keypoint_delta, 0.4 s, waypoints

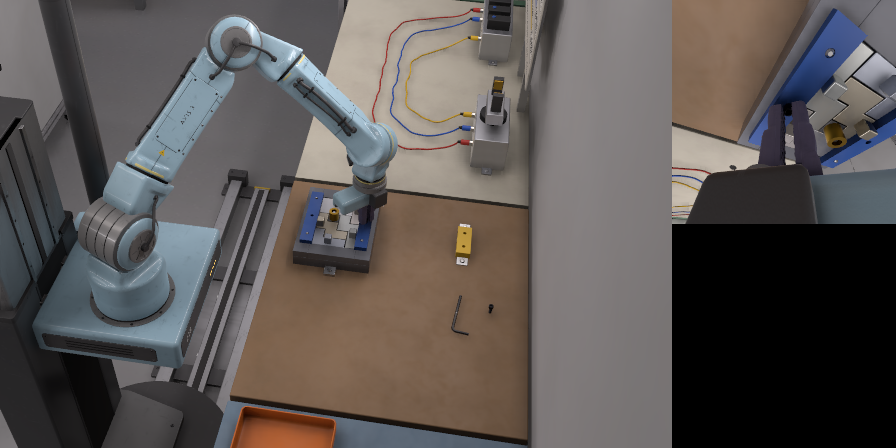R 89 1245 1292, 0 100 0, -84 0 -55, 8. Base. Camera 2163, 1 70 71, 100 -2 0

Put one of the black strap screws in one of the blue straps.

R501503497516499472480499525 B500501500
